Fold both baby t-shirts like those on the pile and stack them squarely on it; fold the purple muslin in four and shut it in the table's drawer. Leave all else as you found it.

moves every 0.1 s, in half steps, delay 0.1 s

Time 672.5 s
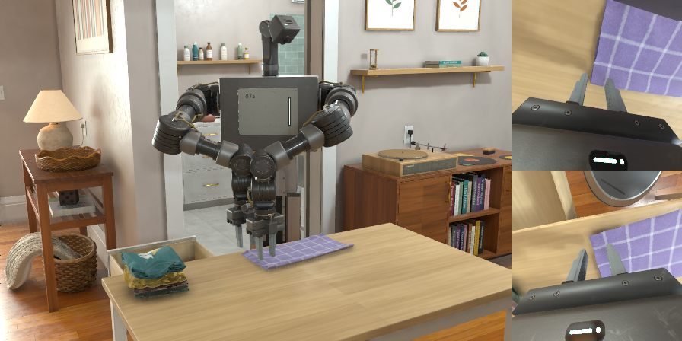C512 R488655675503600502587496550035e431561668 L504655647503600502587497550032e554554650

R503532501e511516503 L500532500
R500522500 L500522500
Le504516502
R500502500
hold
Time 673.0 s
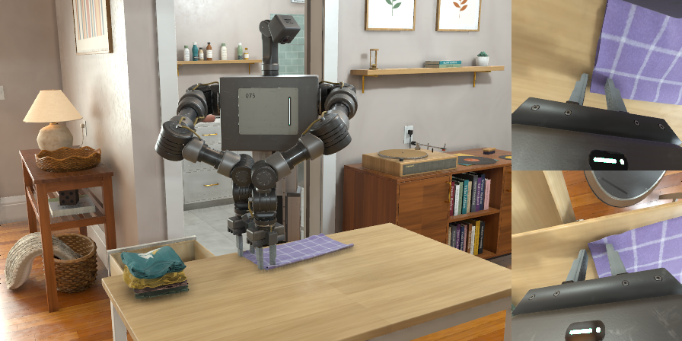C512 R488662675502600502587498549035e433565669 L504662647502600502587497549032e553560652

hold
hold
R500500500 L500502500
R500502500
R500504500 L501504502
R500504500 L501504502
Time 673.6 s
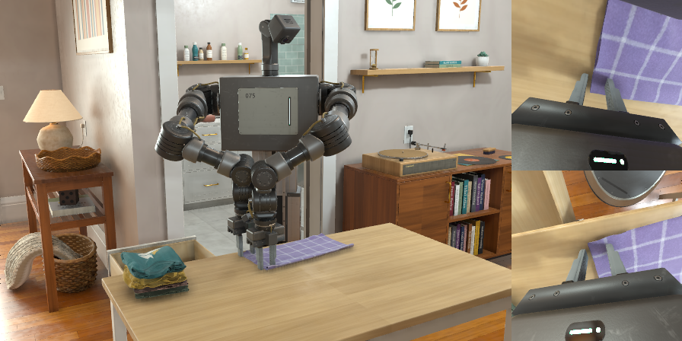C512 R488662675502600502587498549035e433565669 L504662646502600502587497549032e553560652

R500504500 L500506500
L500504500
R500504500 L500504500
L500506500
hold
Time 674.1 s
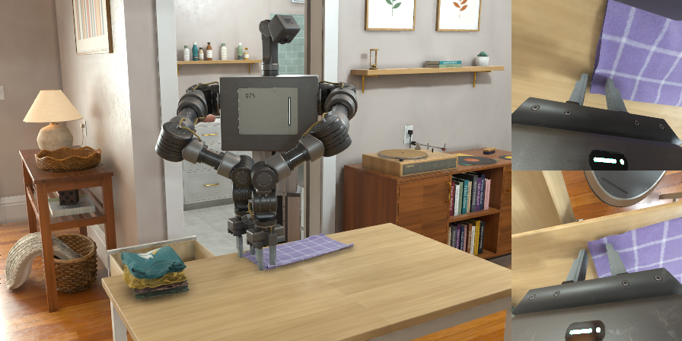C512 R488663675502600502587498549035e433566669 L504663647502600502587497549033e553561652

L500504500
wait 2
R501502502500500500494 L501504502498500501497
L504504502
R504502502500500500489 L504504502500500500492
R505502504 L507504503
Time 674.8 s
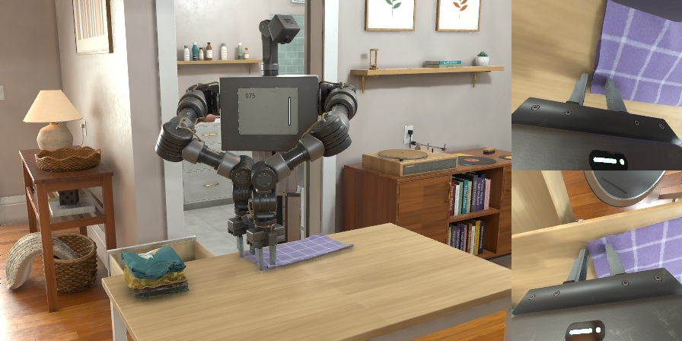C512 R488663675502600502587497549029e433566669 L504663647502600501587497549031e553561652

R507504503500500500494 L505504504500500500494
R507504503 L507504503
R505502504500500500495 L507504503500500500494
R505502504 L509504504
R505504504500500500496 L508504502500500500496
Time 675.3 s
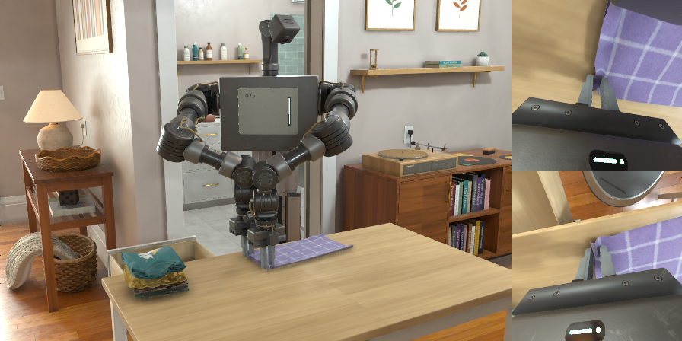C512 R490663676502600501587497549014e434566669 L505663648503600501587497549014e554561652

R508504505 L508504502
R508504505500500500497 L508504502500500500497
R506504506 L508504502
R505502504502500499495 L505506501500500500495
L505504501
